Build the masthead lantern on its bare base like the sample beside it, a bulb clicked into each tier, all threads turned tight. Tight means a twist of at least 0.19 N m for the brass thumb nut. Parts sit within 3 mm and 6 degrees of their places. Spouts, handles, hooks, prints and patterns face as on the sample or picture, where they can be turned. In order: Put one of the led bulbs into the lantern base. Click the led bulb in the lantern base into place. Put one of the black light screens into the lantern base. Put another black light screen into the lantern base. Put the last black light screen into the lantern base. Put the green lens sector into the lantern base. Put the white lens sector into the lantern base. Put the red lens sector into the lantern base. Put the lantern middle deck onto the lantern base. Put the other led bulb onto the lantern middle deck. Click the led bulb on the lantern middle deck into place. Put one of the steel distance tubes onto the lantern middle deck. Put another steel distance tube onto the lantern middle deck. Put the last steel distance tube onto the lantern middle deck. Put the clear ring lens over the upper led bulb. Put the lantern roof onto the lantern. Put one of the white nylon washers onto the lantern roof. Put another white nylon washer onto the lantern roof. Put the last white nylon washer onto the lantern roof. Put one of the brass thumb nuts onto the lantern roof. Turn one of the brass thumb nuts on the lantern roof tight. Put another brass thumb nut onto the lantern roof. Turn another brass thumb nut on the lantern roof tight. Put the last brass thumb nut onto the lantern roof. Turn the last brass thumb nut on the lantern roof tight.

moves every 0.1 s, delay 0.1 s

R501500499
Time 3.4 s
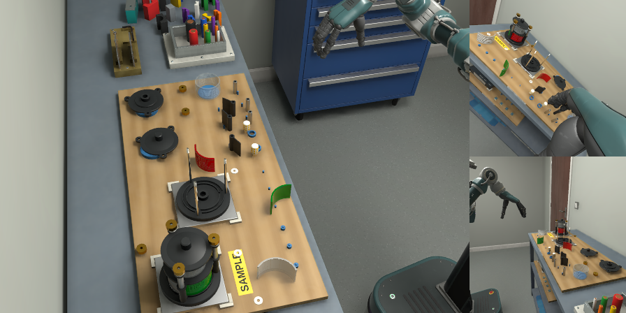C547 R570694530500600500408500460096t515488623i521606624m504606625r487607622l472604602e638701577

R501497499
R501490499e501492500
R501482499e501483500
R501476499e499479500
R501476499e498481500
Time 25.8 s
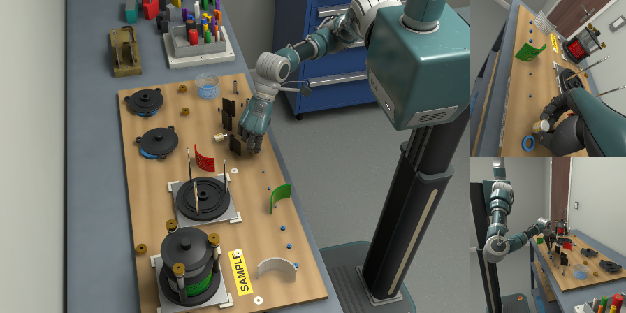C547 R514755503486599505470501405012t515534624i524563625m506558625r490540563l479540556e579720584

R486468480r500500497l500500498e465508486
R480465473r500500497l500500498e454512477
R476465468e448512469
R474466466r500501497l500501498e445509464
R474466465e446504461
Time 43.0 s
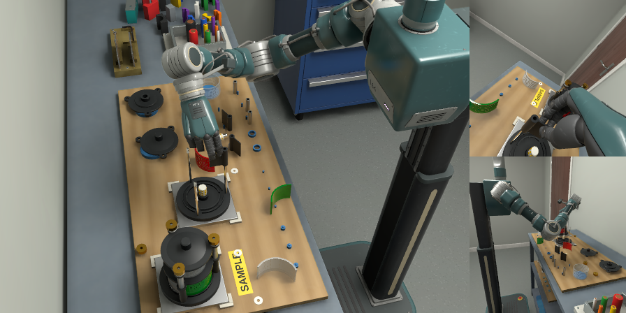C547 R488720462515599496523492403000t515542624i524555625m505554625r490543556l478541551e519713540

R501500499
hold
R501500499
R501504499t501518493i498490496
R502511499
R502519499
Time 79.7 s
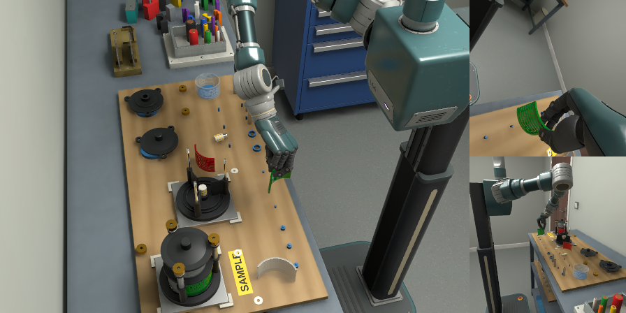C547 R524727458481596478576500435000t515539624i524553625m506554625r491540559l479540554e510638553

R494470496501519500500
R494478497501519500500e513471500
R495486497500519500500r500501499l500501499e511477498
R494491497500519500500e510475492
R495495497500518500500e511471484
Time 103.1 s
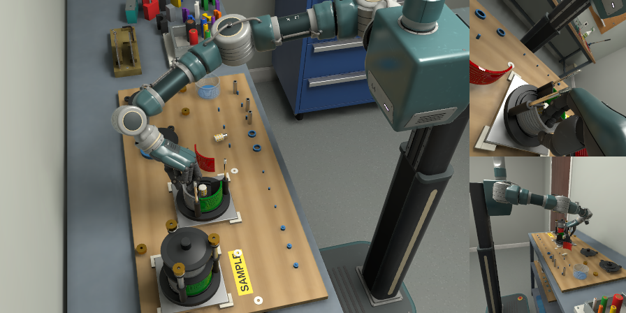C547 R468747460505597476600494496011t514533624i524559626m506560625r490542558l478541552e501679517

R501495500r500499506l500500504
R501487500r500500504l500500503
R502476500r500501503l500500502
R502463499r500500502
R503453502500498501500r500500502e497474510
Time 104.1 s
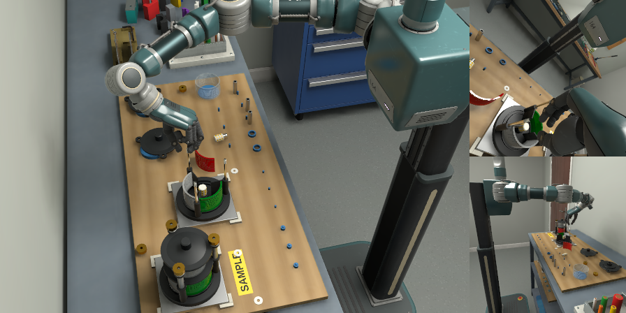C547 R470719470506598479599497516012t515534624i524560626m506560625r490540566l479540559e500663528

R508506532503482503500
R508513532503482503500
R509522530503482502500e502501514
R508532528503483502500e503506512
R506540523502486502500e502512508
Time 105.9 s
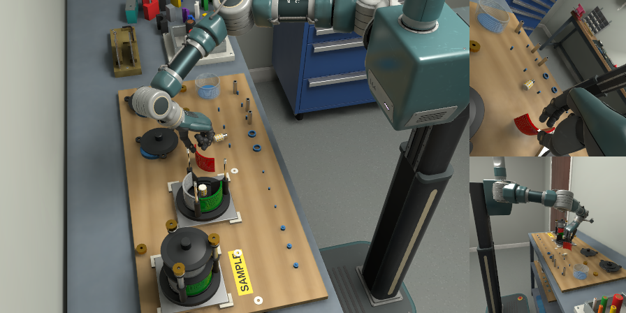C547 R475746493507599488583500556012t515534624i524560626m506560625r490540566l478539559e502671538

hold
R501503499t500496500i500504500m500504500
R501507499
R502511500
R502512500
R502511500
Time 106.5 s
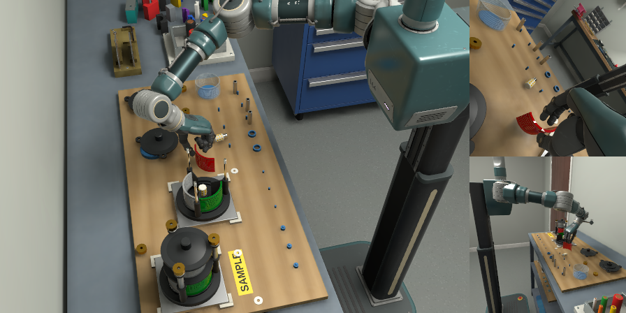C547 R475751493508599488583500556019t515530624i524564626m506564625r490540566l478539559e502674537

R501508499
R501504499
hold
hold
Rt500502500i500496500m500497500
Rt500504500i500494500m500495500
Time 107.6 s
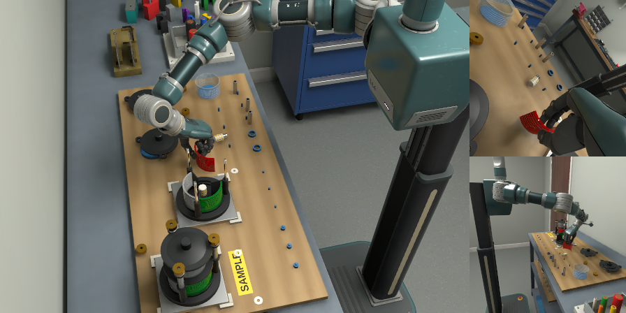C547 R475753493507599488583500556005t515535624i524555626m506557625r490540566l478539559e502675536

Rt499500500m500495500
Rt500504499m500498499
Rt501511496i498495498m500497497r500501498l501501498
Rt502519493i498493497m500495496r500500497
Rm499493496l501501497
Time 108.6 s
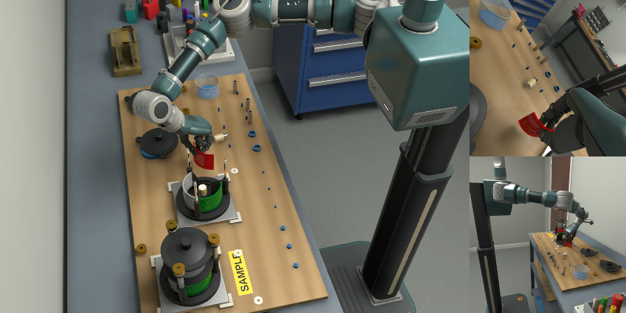C547 R475746492507599488583500556000t515538624i524552626m505554625r490540560l479540554e502671538

R502449498500506500500r500501497l500501498e501477510
R503446497500510500500e501474509
R504451496500514500500
R504459494500517500500r500501498l500501498
R504471494500519499500
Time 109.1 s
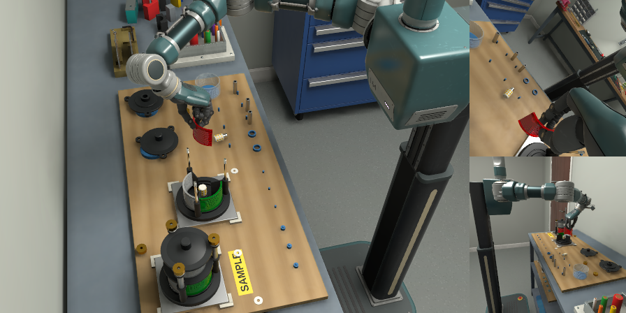C547 R476720491504599487593501537000t515538624i524552626m505554625r490541557l478541552e503659544

R504479494500519499500
R504486494500519500500i497491496r499502499e504494510
R505490494500519500500e504494510
R505494494500519500500
R504496494500519500500
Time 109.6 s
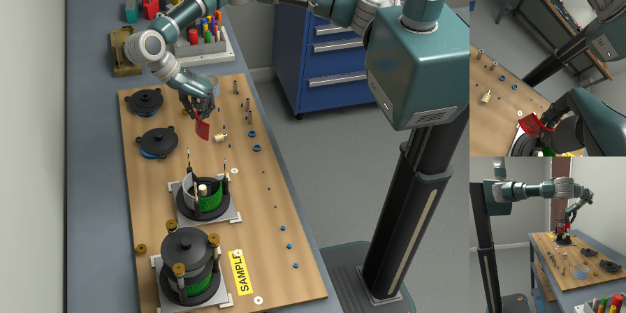C547 R477713488500599486600501503000t515538624i523552626m505554625r490543556l478542551e505657550

R504497494500519500500
R505498494500519500500
R505498494500519500500
R505497494500519500500e506498513
R505497493499519500500e507497514
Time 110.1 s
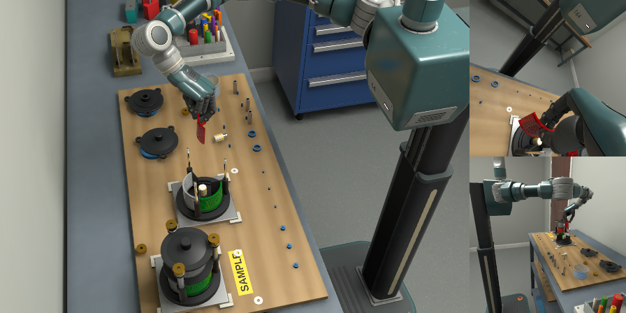C547 R478712485495599487595501468000t515538624i523552626m505554625r490543556l478542551e508657557

R504497493499519501500e507499514
R504498494500519500500e507499513
R504498494500519500500
R505498494500519500500
R505497494500518500500
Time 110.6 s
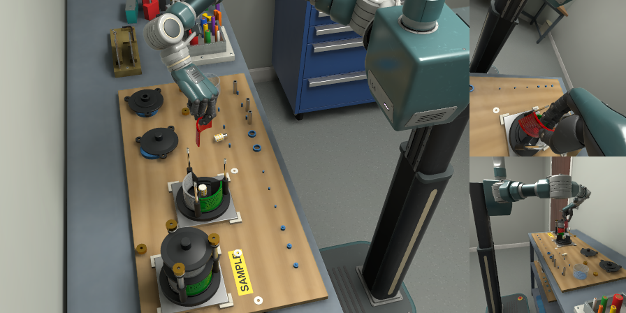C547 R480711482491599489580501439000t515538624i523552626m505554625r490543556l478542551e511656562

R505497494500518500500
R505498493500519500500
R504498493500519501500e508494511
R504497493500519501500e507493509
R505497494500519500500e507495509
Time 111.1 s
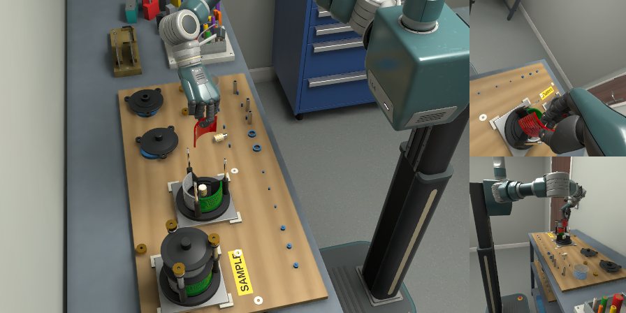C547 R481710479487599493551501414000t515538624i523552626m505554625r490543556l478542551e515653569

R505498494500519500500e508494510
R504498494500519500500e507493508
R504497493500519500500e506492506
R504498493500519500500e505490504
R505498493500519500500
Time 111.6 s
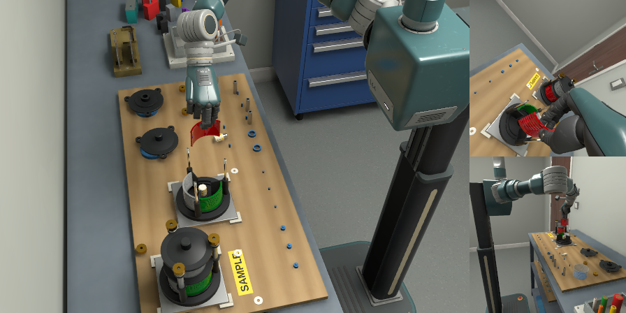C547 R483709476485599498518501402000t515538624i523552626m505554625r490543556l478542551e518649572

R505498493500519501500
R504499494500519501500
R504500494500520500500
R504502493500520500500
R504506493500519500500
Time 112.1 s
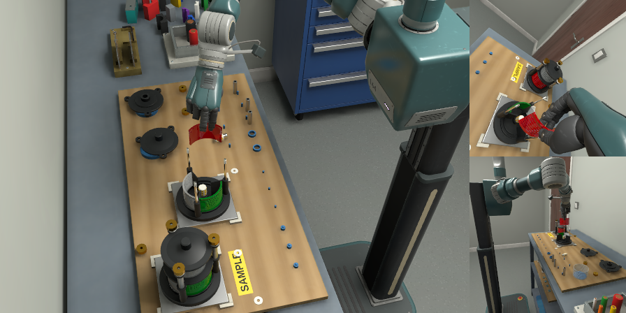C547 R484709474485599503483500402000t515538624i523552626m505554625r490543556l478542551e519642571

R504509493500519500500
R504517494500520500500
R504524494500519500500
R503534495500515500500
R502540496500511500500e488521490
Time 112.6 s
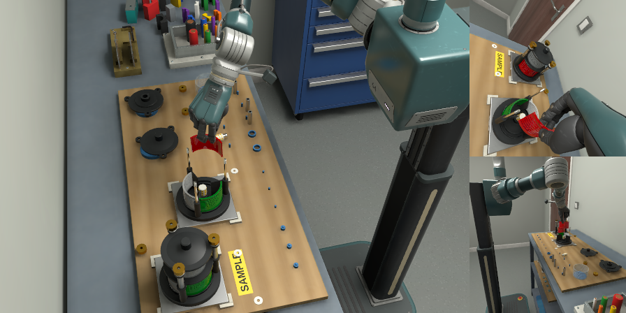C547 R485720471487599508452500412000t515538624i523552626m505554625r490543556l478542551e515645566

R502534498500506500500
R502522498500502501500
R502510499
hold
hold
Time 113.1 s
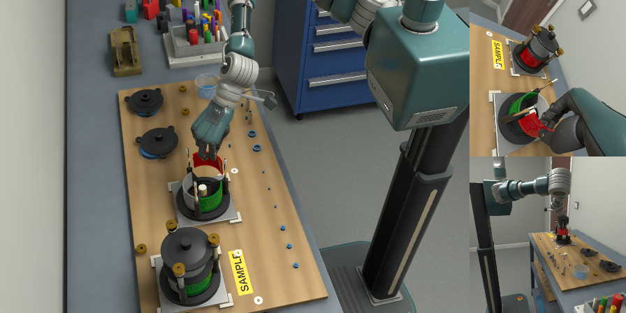C547 R486731471487599508447500415000t515538624i523552626m505554625r490543556l478542551e512651563

hold
R501500499497502501500
R500502499493504502500
R501504499492504501500
R501505499495502501500
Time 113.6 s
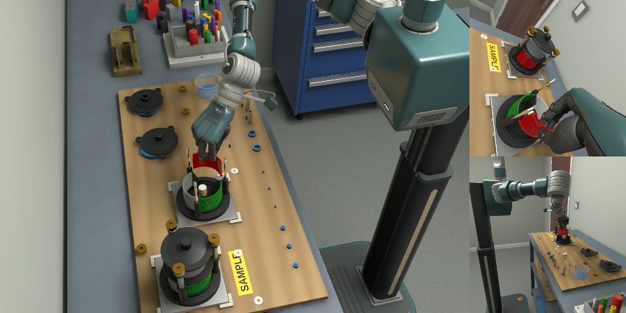C547 R486732470486599501444493417000t515538624i523552626m505554625r490543556l478542551e514656567

R501505499
R501505499
R501503499
hold
R502500499
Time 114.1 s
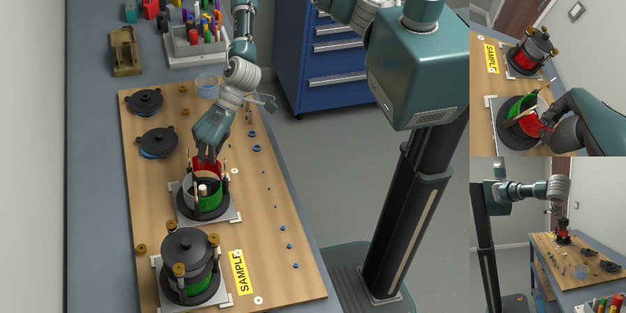C547 R486734470485599500444491418000t515538624i523552626m505554625r490543556l478542551e514658567

hold
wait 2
R501507499
R501516499
R500523498
R501526498
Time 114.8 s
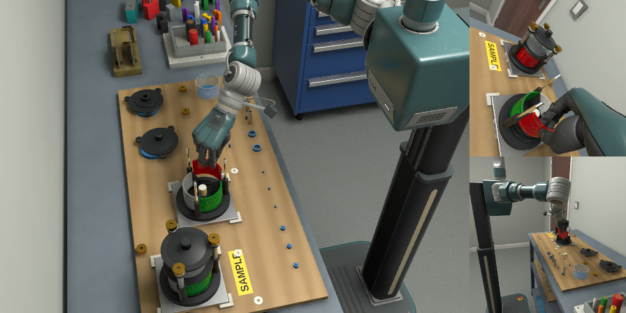C547 R485739470485599500444492418000t515538624i523552626m505554625r490543556l478542551e513660567

R501521498e497510495
R501513499e498505496
R501506499e500504500
hold
hold
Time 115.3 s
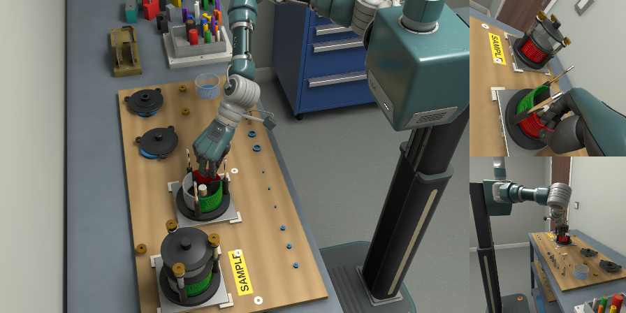C547 R485747470485599500444492418000t514538624i523552626m505554625r490543556l478542551e512666565

hold
Rt502512496i499493497m500495498
Rt501504499i500498499m500498499
Rt500499500i500501500m500501500
Rt500499500i499501500m500501500
Rt500498500i499502500m500502500
Rt500498500i500502500m500503500
Rt500497500i500503500m500503500
Ri500504500m500503500r500499501l500499501
Rt500499500i500505500r500499502
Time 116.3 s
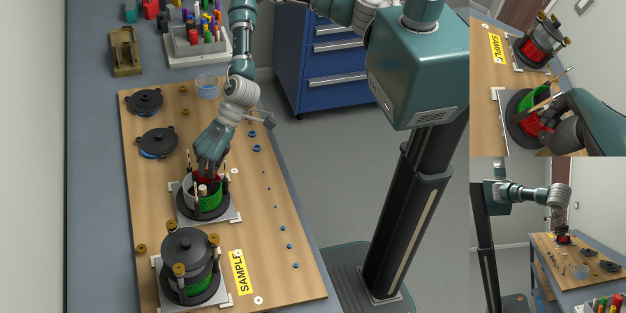C547 R485747470485599500444492418008t514534624i523556626m506558625r490543556l478542551e512666565

Rr500498506l501498505
R501498499i501503500m501501500r500499504l501499503
R501494500t501500500r500497505l501499506
R502487500r500498504
R502479499l500499504
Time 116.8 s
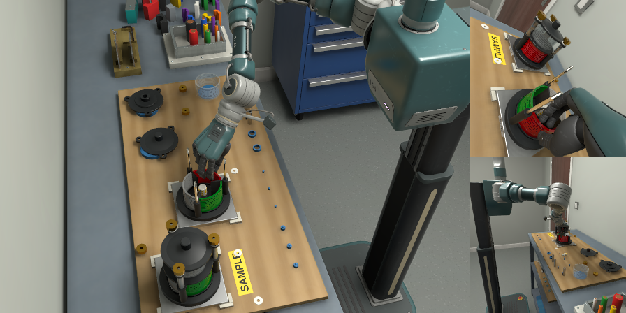C547 R485745470485599500444492418012t515533624i524560626m506560625r490540562l479540556e512664565

R501473499l500500502
R501476499r500501501
R501483499r500501501
R502491499r500501501
Rr500501501
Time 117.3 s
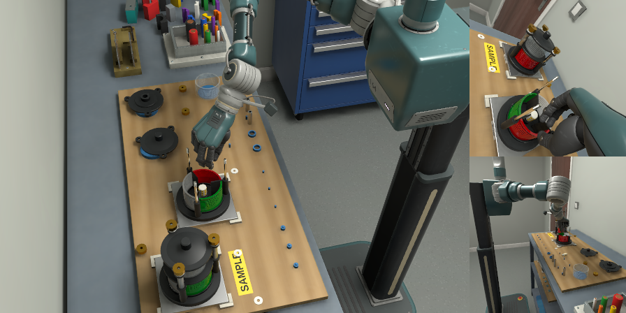C547 R485734470485599500444491418012t515533624i524561626m507560625r490540565l478539559e513658567

R501500499
hold
hold
hold
R501492499t500494500i500506500m500506500e501492501
R500483501500501500500t500488500i500511500m500512500e503485503
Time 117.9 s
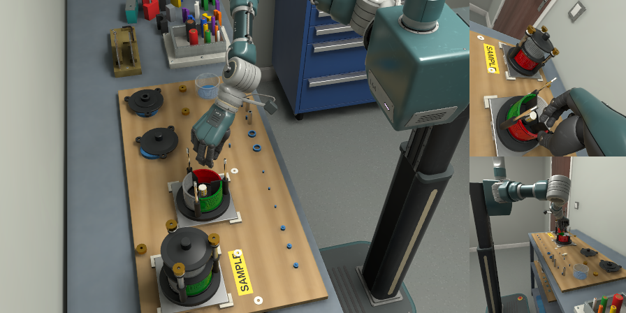C547 R485733470485599500444491418014t515532624i524562626m507561625r490540566l478539559e513657567

R498472506500503500500t500486500i500514500m500514500
R493466513500506499500
R485474525500511499500
R478488536499516499500
R475503542499518498500e519505524
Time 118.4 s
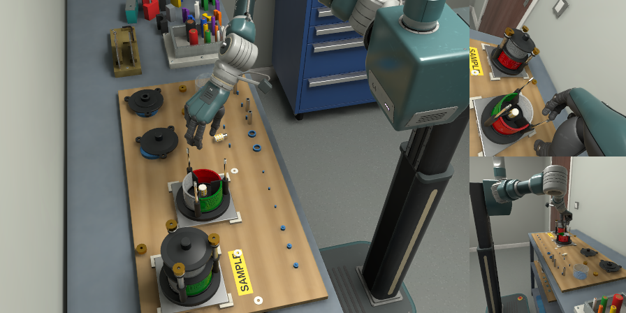C547 R479721480486599501431491428042t515519624i524575626m507575625r490540566l478539559e520651575

R474512542499519498500e516507519
R474516541499519499500e513510514
R474517541499519499500e513511515
R474517542499519499500e511510512
R474517543500518498500
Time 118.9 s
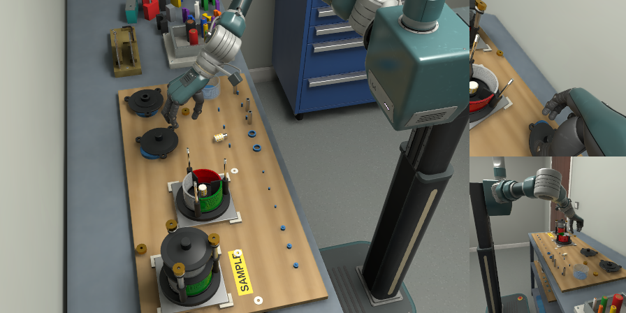C547 R464729504490600502410492456042t515518624i524575626m507575625r490540566l478539559e527655583

R474517543500518498500
R474517542499519499500
R475517542499519499500
R475516542499519499500e500503500
R474516542499519499500
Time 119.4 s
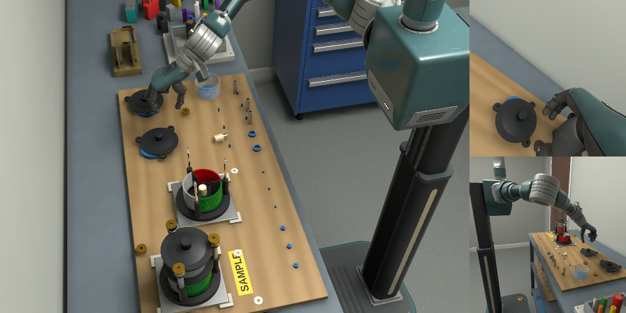C547 R450739527495600503401495489042t515518624i524575626m507575625r490540566l478539559e530659585

R473516542500518499500
R474517542500518498500
R475516542499518499500
R477515539499517499500e490506491
R479514535499516499500e488505488
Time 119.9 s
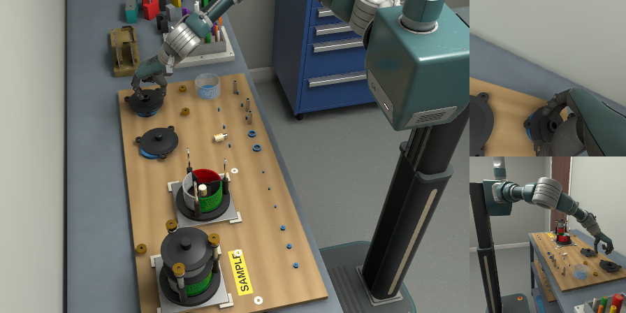C547 R436748550499600502403499522042t515518624i524576626m507575625r490540566l478539559e526663582

R484510526500512500500
R490506516500508500500
R497502507
hold
hold
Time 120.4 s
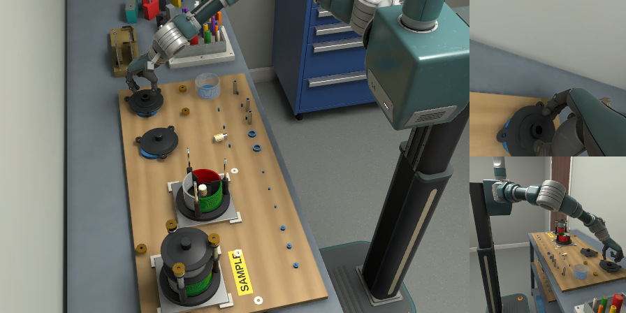C547 R431751559500600501406500535042t515518624i524576626m507575625r490540566l478539559e523664579

hold
R501505500
R502511500
R502513499501500500500
R502511499
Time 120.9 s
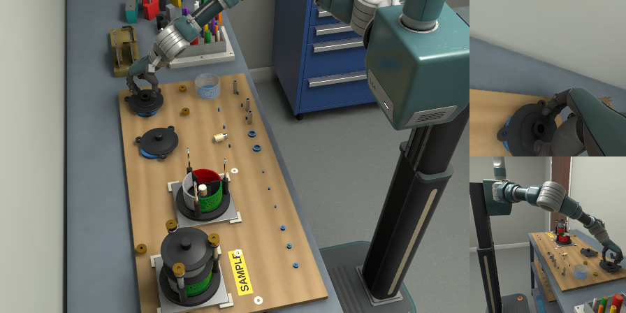C547 R431755559500600502406499534042t515518624i524576626m507575625r490540566l478539559e522666578

R502506499
R502502500
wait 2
Rt500505500i500494500m500495500
hold
Ri500494500m500495500
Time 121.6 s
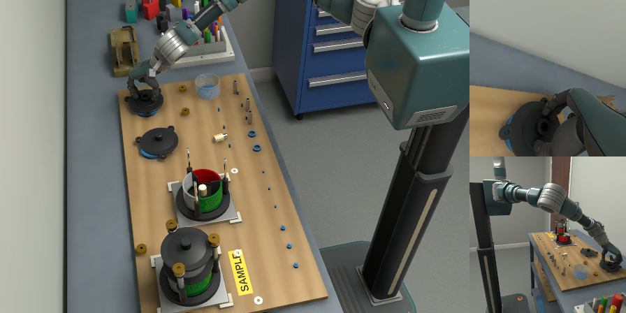C547 R431757559500600502406499534038t515520624i524573626m507573625r490540566l478539559e522667578

Rt500504500i500494500m500495500
Rt500503500i500494500m500495500
Rt500503500i500494500m500495500
Rt500503500i500494500m500495500
Rt500504500m500495500
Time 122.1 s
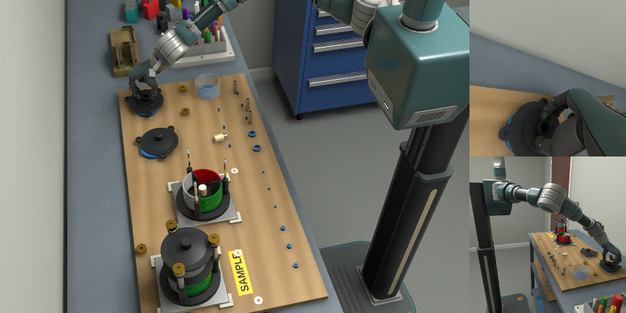C547 R431757559500600502406499534025t515525624i524565626m507565625r490540566l478539559e522667578

Rt500499500i500499499m500495500
Rt500501500i499497499m500499500
Rt501509498i499493498m500497498r500500499l501500499
Rt501518496i499490498m499495497r500500497l501500497
Rt502522493i498489496m499492496
Rt502521494i498489497r500500497
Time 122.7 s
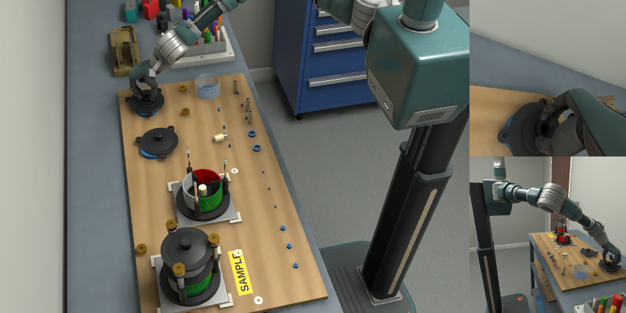C547 R431757559500600502406499535021t515526624i524562626m506562625r490540565l479540558e522667578

R501495499t502521494i498488496m500491497r500500497l500500498
R501488499l501500498
R503482495500496500500r500500497l501501498
R507480489500490500500r500501497l500501498
R509482484500485500500
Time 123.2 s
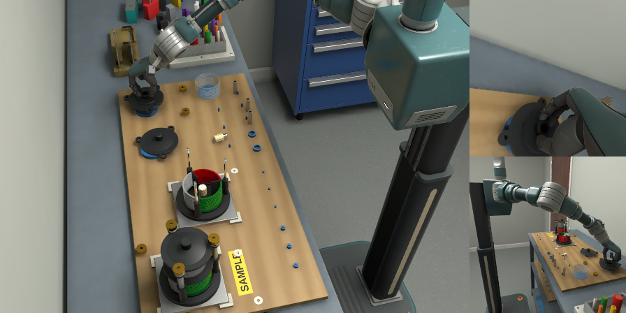C547 R432752558500600502405499531020t514527624i525562626m506561625r490540560l479540555e524665580

R510484481500482500500t503520494r500501497l500500498e506492507
R510486480500481500500e506492506
R511488480500481500500t504521494r500501498l500501498
R510489481500481500500
R510489481500481500500
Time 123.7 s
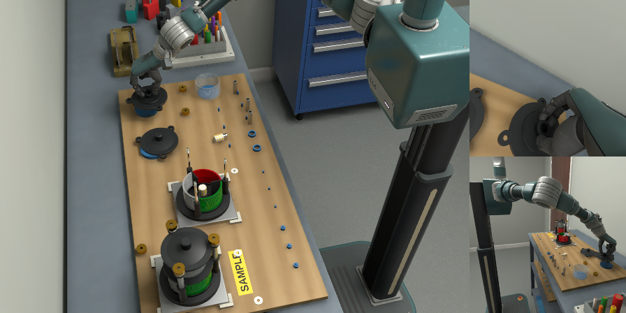C547 R436745548499600503400500498020t515527624i525562626m506561625r490542557l478541552e528661584

R511489480500481500500r499501499
R511488480500481500500
R511489480499480500500
R511489481500481500500e501495500
R510489481500481500500
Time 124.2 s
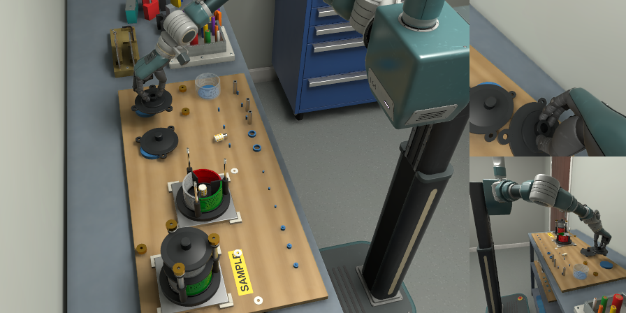C547 R441740538499600502407500463020t515527624i525562626m506561625r490542556l478542551e530659586

R510489480500481500500
R511489481500481500500
R511489481500480500500
R511490481500480500500
R511490480500481500500
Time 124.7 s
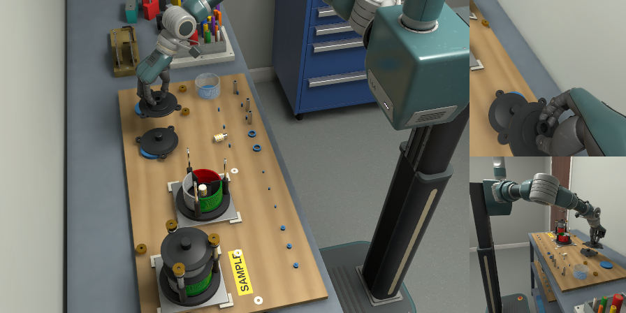C547 R446734528498600502426500433020t515527624i525562626m506561625r490542556l478542551e529659585

R511489480500481500500
R511489480500481500500
R510490481500481500500
R510490481500481500500e492499492
R511490481500481500500
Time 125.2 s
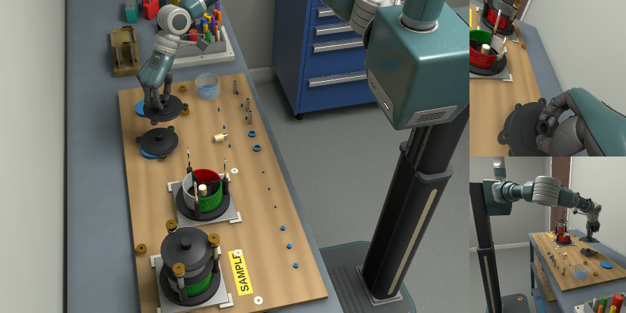C547 R451729518498600501453500412020t515527624i525562626m506561625r490542556l478542551e526660583

R511489481500481500500
R510490481500481500500
R510491481500481500500
R511491481500481500500
R511491481500481500500
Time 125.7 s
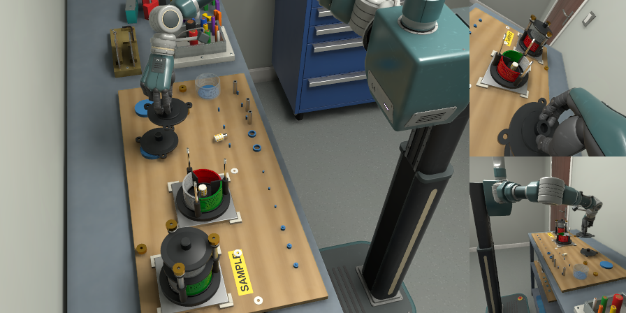C547 R455725508498600501487500401020t515527624i525562626m506561625r490542556l478542551e521661577

R511491481501481500500
R510491480501481500500e485497482
R510491481500481500500e486496482
R510492481500481499500
R511492482500481499500
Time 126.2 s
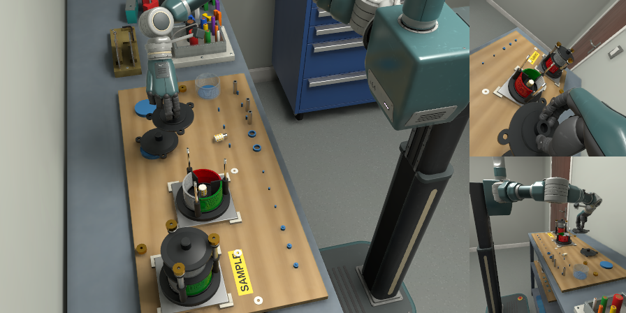C547 R460720498498600501522501403020t515527624i525562626m506561625r490542556l478542551e515659569

R511492481500481500500
R511493481500481500500
R510493481500481500500
R510493481500482500500
R511494481501482500500e489498478
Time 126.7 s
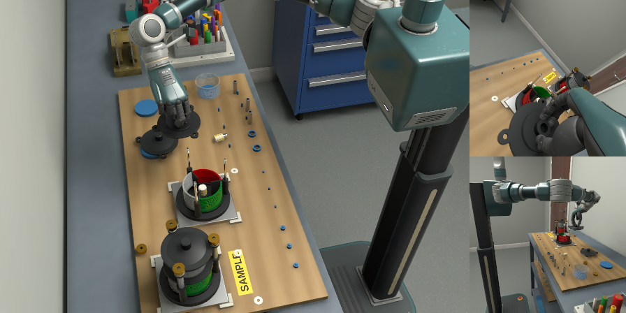C547 R465717488498600500555501416020t515527624i525562626m506561625r490542556l478542551e509660559

R511494481501481500500e490496477
R510495480500481500500e489497474
R510497481500481500500e490499474
R510496481500481500500t504521494i497487496r500501500
R511497481500481500500
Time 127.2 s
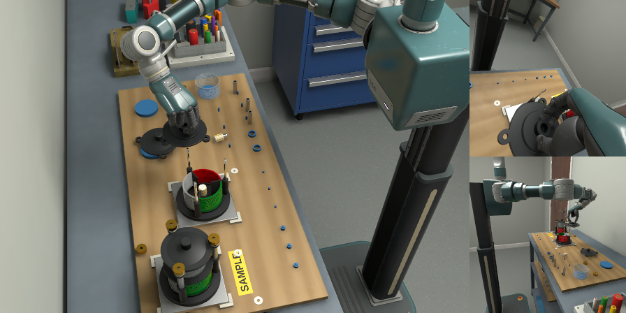C547 R470715478498600500580501441020t515527624i525562626m506561625r490542556l478542551e504658546

R511498481500481500500
R509499485500486500500
R505500492501493500500
hold
hold
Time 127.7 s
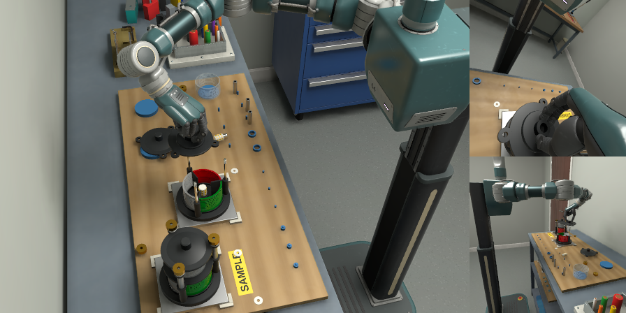C547 R473714471499600500592501462020t516527624i525562626m506561625r490543556l478542551e501659538

hold
hold
R505499491500492500500
R509500484500484500500
R511501479500481500500e497499473
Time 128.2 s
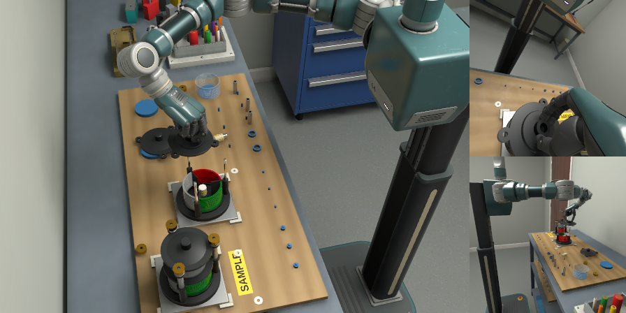C547 R474714469499600500595501469020t516527624i525562626m506561625r490543556l478542551e501659533

R511502480500482500500t501521493m500492496e498498474
R510503483500482500500
R509506485500484500500
R507509489500489501500
R504511494500494501500
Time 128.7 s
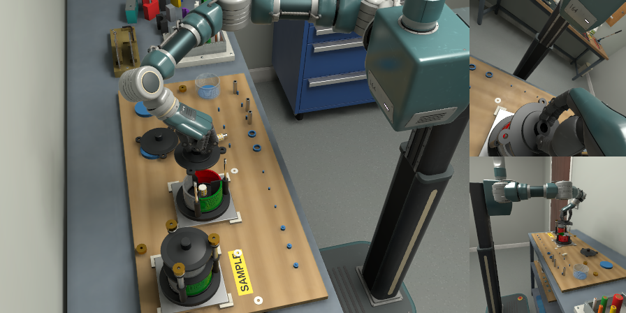C547 R479717460499600499600501500020t515527624i525562626m507561625r490543556l478542551e500660521

R502507498
hold
R502499499
hold
hold
hold
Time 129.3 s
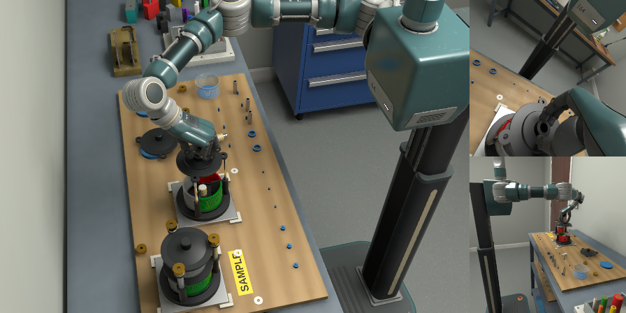C547 R479719459499600499600501503020t515527624i525562626m507561625r490543556l478542551e500661521

R502500499501502499500
R503502499503505497500
R503504498503506497500
R502505498
R501505499
R502505500
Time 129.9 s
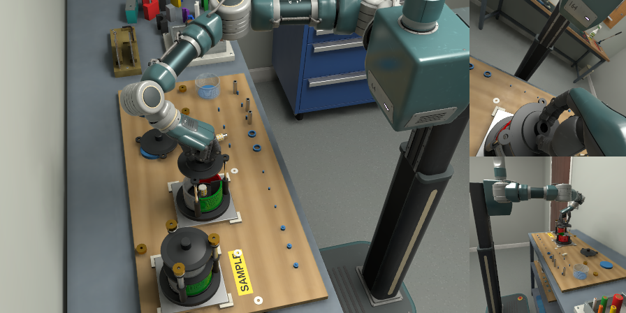C547 R480721459502600502600498497020t515527624i525562626m507561625r490543556l478542551e500663519

R502505500
R502504500t503521494m499492497
R501504499
R501505499
R501505499
